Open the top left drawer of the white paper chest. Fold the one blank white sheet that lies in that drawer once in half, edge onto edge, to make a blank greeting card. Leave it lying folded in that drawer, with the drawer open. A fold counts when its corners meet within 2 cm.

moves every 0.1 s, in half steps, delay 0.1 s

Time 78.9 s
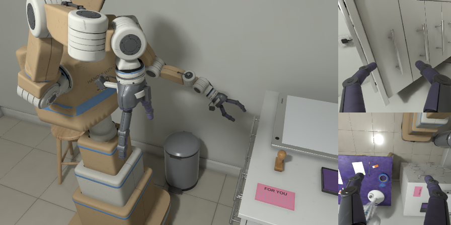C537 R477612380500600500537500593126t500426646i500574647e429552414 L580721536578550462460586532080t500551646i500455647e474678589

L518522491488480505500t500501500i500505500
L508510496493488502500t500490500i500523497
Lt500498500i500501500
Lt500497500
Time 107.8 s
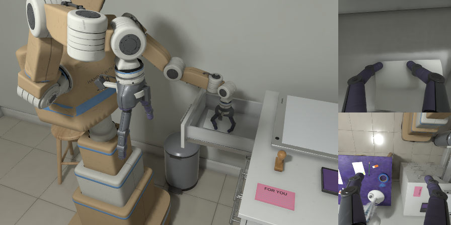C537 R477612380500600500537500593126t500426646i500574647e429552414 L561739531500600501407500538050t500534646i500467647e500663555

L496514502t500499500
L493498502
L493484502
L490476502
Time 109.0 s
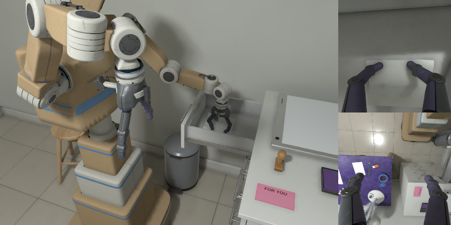C537 R477612380500600500537500593126t500426646i500574647e429552414 L557741533500600500407500538050t500534646i500468646e496668557

L495484503
L490476505
L484476507
L477488509
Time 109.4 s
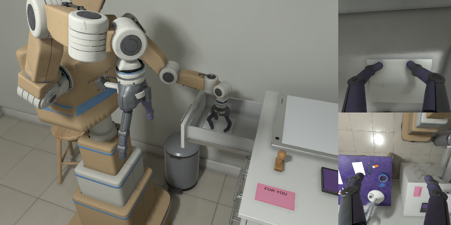C537 R477612380500600500537500593126t500426646i500574647e429552414 L556738533500600500407500538050t500534646i500467647e494669557

L474504509
L484518507
L492526504
L499522502
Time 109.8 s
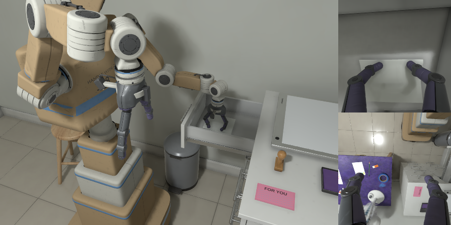C537 R477612380500600500537500593126t500426646i500574647e429552414 L552739535500600500407500538050t500534646i500467647e490673557

L499512502
L496498502t500498500
L495484503
L492476504
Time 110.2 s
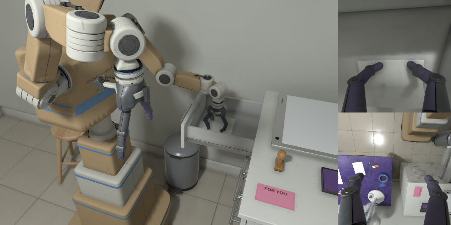C537 R477612380500600500537500593126t500426646i500574647e429552414 L552740535500600500407500538050t500534646i500467646e491672558

L485476505
L477488509
L475504511
L484518507
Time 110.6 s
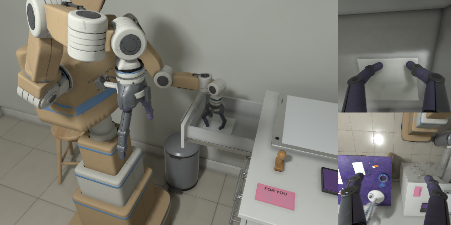C537 R477612380500600500537500593126t500426646i500574647e429552414 L549737536500600500407500538049t500533646i500467647e487675557

L495524503
L499522502
L499512502
L495498503t500499500
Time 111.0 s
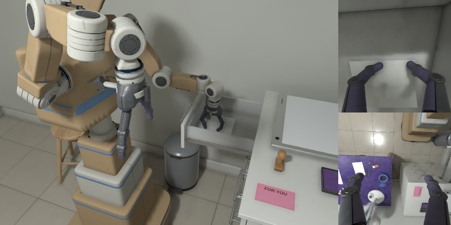C537 R477612380500600500537500593126t500426646i500574647e429552414 L548741536501600500407500538049t500534646i500468646e486676558

L495482503
L497470503
L499464502
L497474500
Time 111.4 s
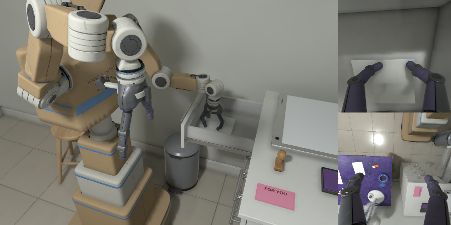C537 R477612380500600500537500593126t500426646i500574647e429553414 L548738537500600500407500538050t500533646i500467647e485676557

hold
hold
hold
L499496502
L500494503
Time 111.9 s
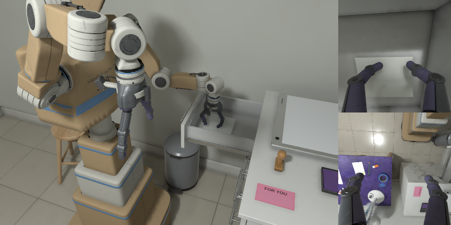C537 R477612380500600500537500593126t500426646i500574647e429552414 L548735537500600500407500538050t500533646i500467647e485676556

L510488506
L522482514500502500500
L536474523
L545470530500502500500
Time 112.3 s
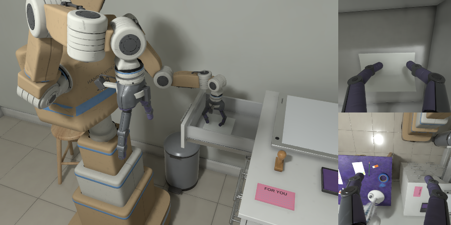C537 R477612380500600500537500593126t500426646i500574647e429552414 L551732539500600500408500539050t500533646i500467647e487675556

L543474542e550464521
L536482554498502499500
L526502553
L518520547
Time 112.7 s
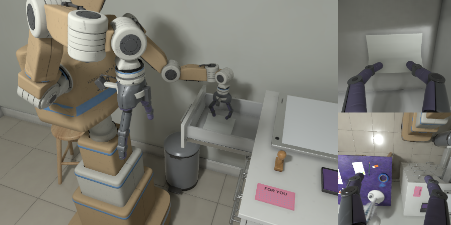C537 R477612380500600500537500593126t500426646i500574647e429552414 L560729548500600500408500540050t500533646i500467647e496668560

L510530532500500500500
L504532517
L501530508
L499526507
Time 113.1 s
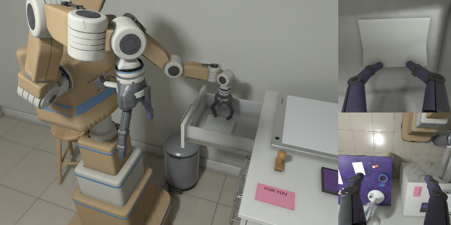C537 R477612380500600500537500593126t500426646i500574647e429552414 L563736554499600500408500540050t500533646i500467647e499665566

L497522503
L499516502
hold
L496500502
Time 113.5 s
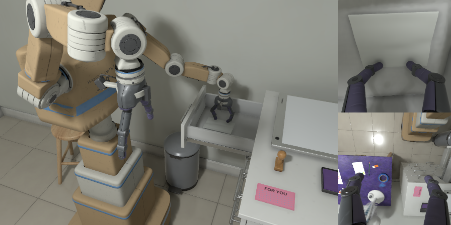C537 R477612380500600500537500593126t500426646i500574647e429552414 L563740554500600500408500540049t500533646i500467646e501664567

hold
hold
L494498495
L489500482
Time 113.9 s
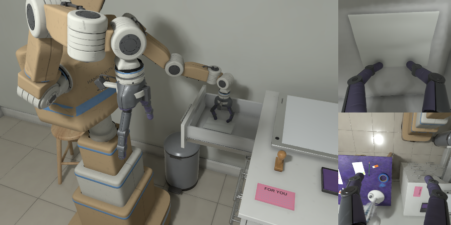C537 R477612380500600500537500593126t500426646i500574647e429552414 L563740554500600500408500540050t500533646i500467646e501664567

L483500467500498500500
L478500455
L475500450502498501500
L475500450
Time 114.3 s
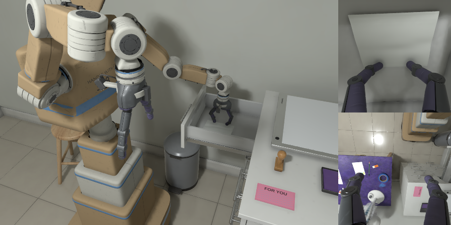C537 R477612380500600500537500593126t500426646i500574647e429552414 L561741547500600500408501539050t500533646i500467646e498666564

L474500447499498502500
L476500445499496502500
L478500452
L480500462
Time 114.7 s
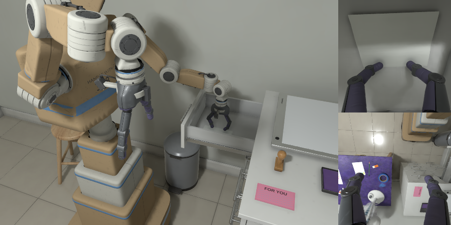C537 R477612380500600500537500593126t500426646i500574647e429553414 L556740536500600500407500537050t500533646i500467646e495669559

L484500473
L488500480t500500501
L490500484
L490500484
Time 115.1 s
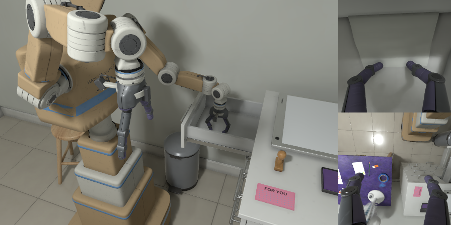C537 R477612380500600500537500593126t500426646i500574647e429553414 L554740531500600500407500536049t500533646i500467646e493670556

L489500482i500500501
L489500482
L489500485
L490500487t500500499
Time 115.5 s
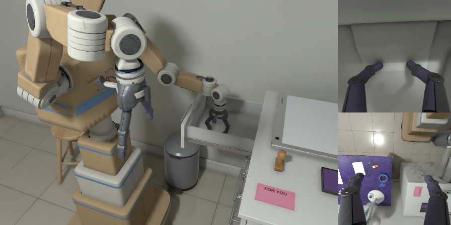C537 R477612380500600500537500593126t500426646i500574647e429553414 L553740528500600500407500536049t500533647i500468647e493670555

L491500489
hold
hold
hold
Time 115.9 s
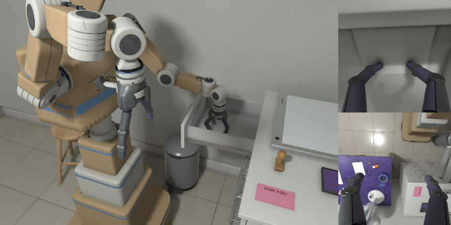C537 R477612380500600500537500593126t500426646i500574647e429553414 L553740527500600500407500536049t500533646i500468647e493670554

L494492498i500499500
L493482499
L494466500
L497454500
L497452503
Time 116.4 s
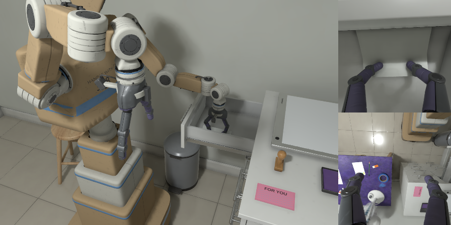C537 R477612380500600500537500593126t500426646i500574647e429553414 L552737527500600500407500537050t500533646i500467647e491671553

L499456504
L499472504
hold
hold
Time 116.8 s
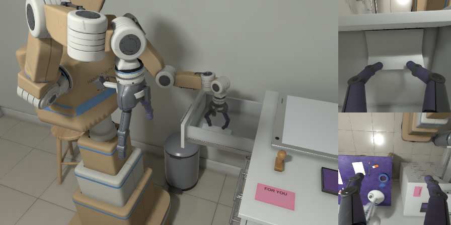C537 R477612380500600500537500593126t500426646i500574647e429552414 L552729527500600500407500537050t500533646i500467647e490671551

hold
L497496500
L497496503
L501496511
L505498522500500497500
L508498528
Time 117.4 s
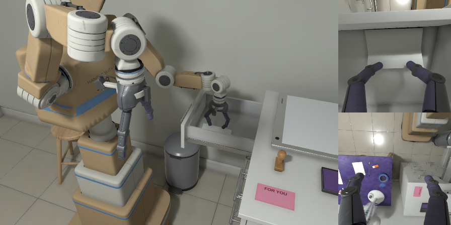C537 R477612380500600500537500593126t500426646i500574647e429552414 L552729528500600500407500537050t500533646i500467647e491671551

L508500528
L504504520
L502510513
L500514506
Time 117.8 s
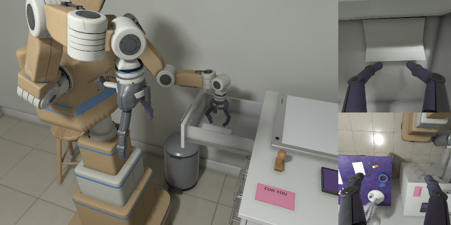C537 R477612380500600500537500593126t500426646i500574647e429552414 L554729533501600500407501537050t500533646i500467647e491671554

L499512502
L497512500
L499512502
L499514504
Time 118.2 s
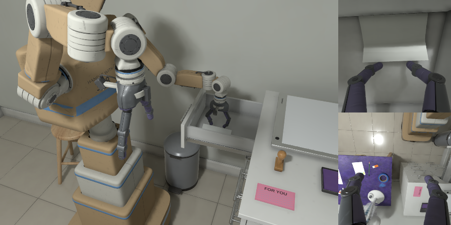C537 R477612380500600500537500593126t500426646i500574647e429552414 L555733534501600500407501537050t500533646i500467647e492671555

L500514506
L499514507
L499514504
L497514503
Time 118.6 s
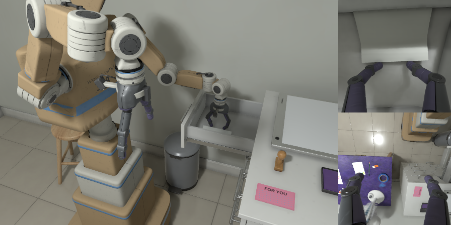C537 R477612380500600500537500593126t500426646i500574647e429552414 L555737535501600500407501537050t500533646i500467647e492671557

L497512503t500500501
L497508500i500501500
L497502495
L495498490
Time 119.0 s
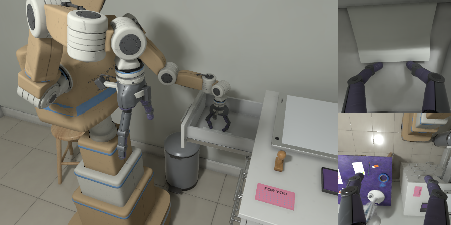C537 R477612380500600500537500593126t500426646i500574647e429552414 L555740535501600500407501537050t500533646i500467647e493671558

L493498489
L494498492
Li500500499
Lt500500499
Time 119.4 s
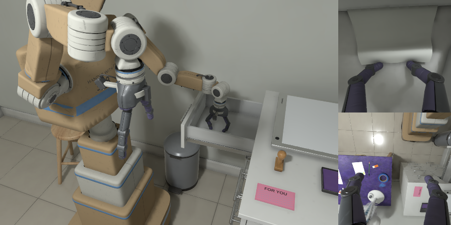C537 R477612380500600500537500593126t500426646i500574647e429552414 L555740534501600500407501537050t500533647i500467647e493671557

hold
hold
L494496492499500502500
L490494487i500501500
L490494484
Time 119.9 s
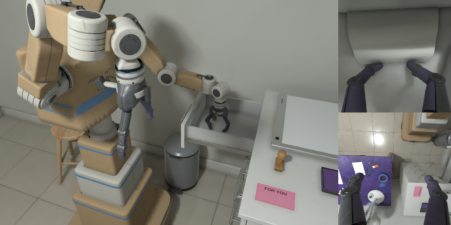C537 R477612380500600500537500593126t500426646i500574647e429552414 L554740533500600500407500537050t500533646i500467646e493671557

L490496481
L490498481
L491496482
L492496485i500501501
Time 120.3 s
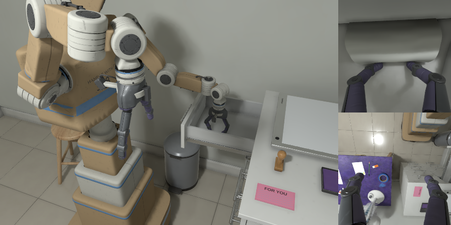C537 R477612380500600500537500593126t500426646i500574647e429552414 L553740529500600500407500537050t500534646i500467646e492671555

L493498489
L494498495
hold
Lt500499501
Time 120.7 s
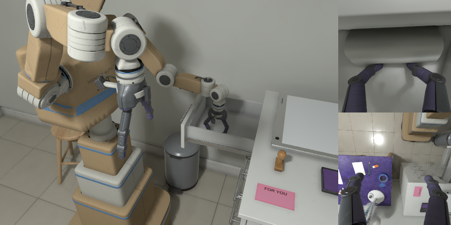C537 R477612380500600500537500593126t500426646i500574647e429552414 L552740527500600500407500536050t500534646i500468647e491671554

hold
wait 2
L499498504
L501498511
L504498520
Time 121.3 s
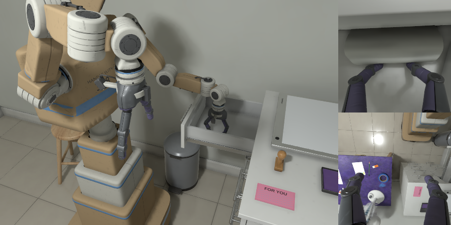C537 R477612380500600500537500593126t500426646i500574647e429552414 L552740527500600499407500537049t500533647i500467647e491671554

L506498524t500499499i500500499
L508496525
L508496525t500500499
L506496521
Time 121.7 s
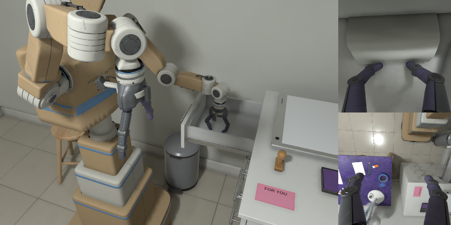C537 R477612380500600500537500593126t500426646i500574647e429552414 L554740532500600499407500537049t500533646i500467646e492671556

L503494515
L501486511
L499476507
L497462503
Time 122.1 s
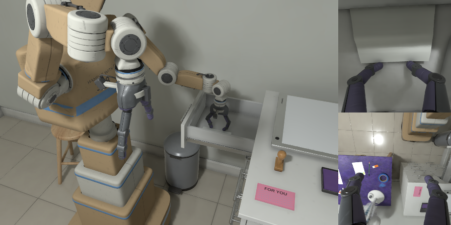C537 R477612380500600500537500593126t500426646i500574647e429552414 L555738535500600499407500537049t500533646i500467646e493671557

L495452496
L492452485
L488460474
L485472469
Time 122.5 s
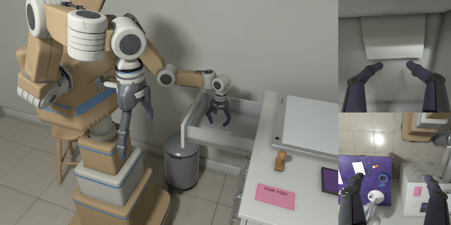C537 R477612380500600500537500593126t500426646i500574647e429552414 L554729533500600499407500537049t500533646i500467646e491671555

L485486471
L490494481
L493496489
hold
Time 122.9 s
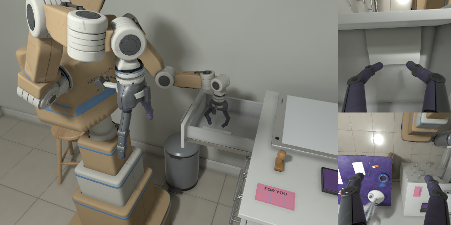C537 R477612380500600500537500593126t500426646i500574647e429552414 L552727528500600500407500537049t500533646i500467646e490672551

hold
hold
L502480510495500503500t500513500i500487500
L507460522488500505500t500525500i500476500
L513446540481500507500t500534500i500465500
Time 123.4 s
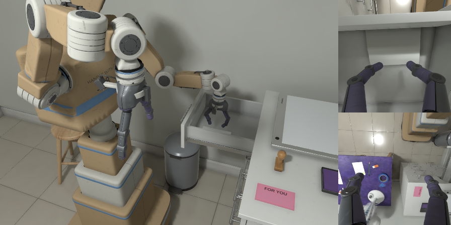C537 R477612380500600500537500593126t500426646i500574647e429552414 L552726528499600498407500536053t500535646i500466646e490671550

L517442557475500511500t500529501i500468500
L526452572468500513500t500517500
L529468580467500514500t500508500
L529476577467502514500t500504499
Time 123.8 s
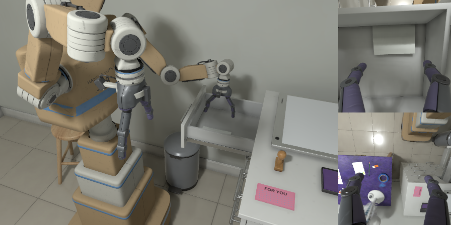C537 R477612380500600500537500593126t500426646i500574647e429552414 L556715539492598480407500536126t500572647i500428647e496666550

L524482565472500511500t500502499
L517484548478500507500
L508488533486500504500
L501492517493500502500
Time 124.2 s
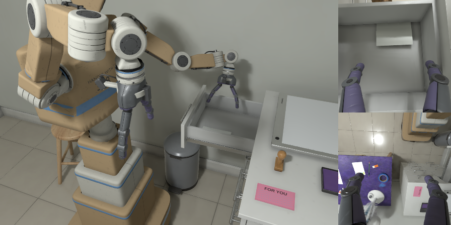C537 R477612380500600500537500593126t500426646i500574647e429552414 L562711552483590459407499537126t500575646i500426647e507656563

hold
L497496500
hold
L497496500500502497500
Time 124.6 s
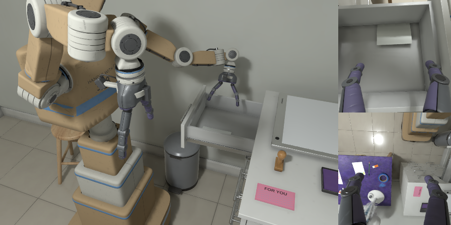C537 R477612380500600500537500593126t500426646i500574647e429552414 L563711554482588456407499537126t500575646i500426647e508654566

L494494500496520489500
L493490499491542479500
L492488501487566468500e509484518
L490486502485582459500e510482522
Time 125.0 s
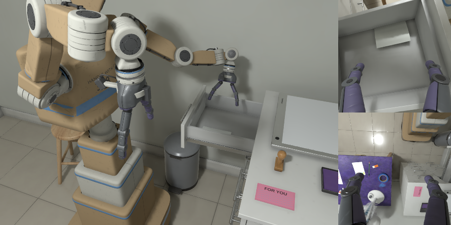C537 R477612380500600500537500593126t500426646i500574647e429552414 L563710554482588456418511556126t500575646i500426647e509654567

L487484502482588456500
L487484502482588456500e511478530
L489486501484582460500e512466547
L490486502487570466500e513458556
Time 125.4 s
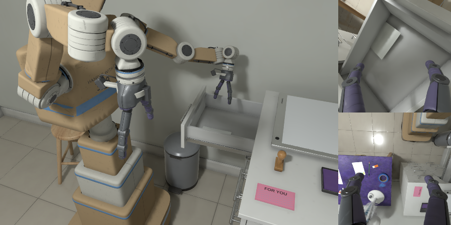C537 R477612380500600500537500593126t500426646i500574647e429552414 L561708555483588457475539589126t500575646i500426647e511650571

L490488502488554474500e509464545
L492490501491538482500e506474526
L493492499496518492500
hold
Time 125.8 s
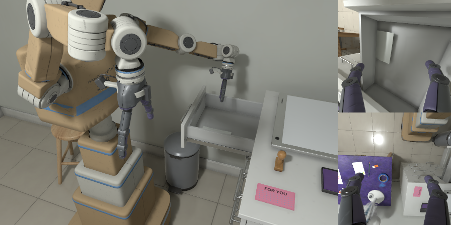C537 R477612380500600500537500593126t500426646i500574647e429552414 L560706555482588457515546588126t500575646i500426647e513643580

L496496499500500500500
L496496499
hold
hold
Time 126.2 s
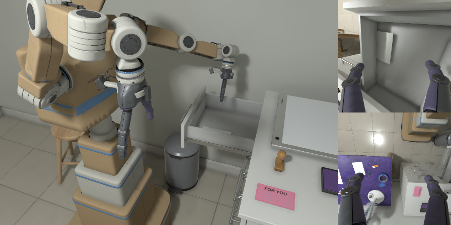C537 R477612380500600500537500593126t500426646i500574647e429552414 L560706555482588457516546587126t500575646i500426647e513642581

hold
hold
hold
hold
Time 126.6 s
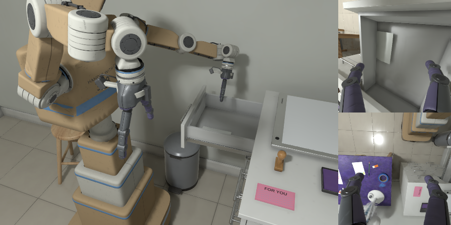C537 R477612380500600500537500593126t500426646i500574647e429552414 L560706555482588457516546587126t500575646i500426647e513642581

hold
hold
hold
hold
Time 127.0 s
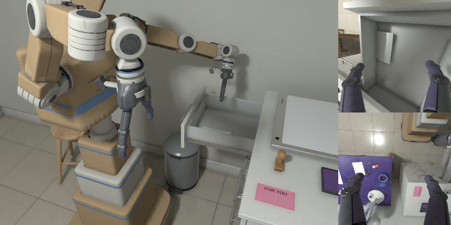C537 R477612380500600500537500593126t500426646i500574647e429552414 L560706555482588457516546587126t500575646i500426647e513642581

done
